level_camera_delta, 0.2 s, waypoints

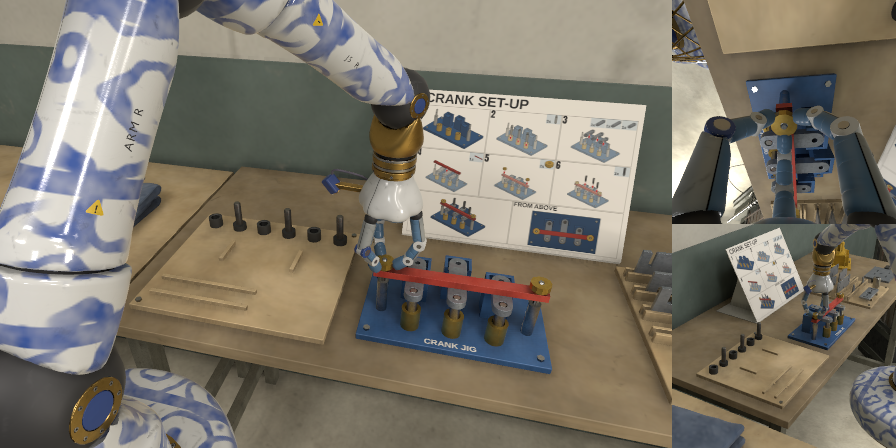R 77 435 572, -2 100 -1, 75 2 67, 23, tips 0 -20 146, 18 9 146, -16 10 146. Base. Camera 537, 0 54 84, 100 0 0

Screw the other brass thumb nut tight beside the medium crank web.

R500499501500523499485t500516493i478490488m520486488 B500500500
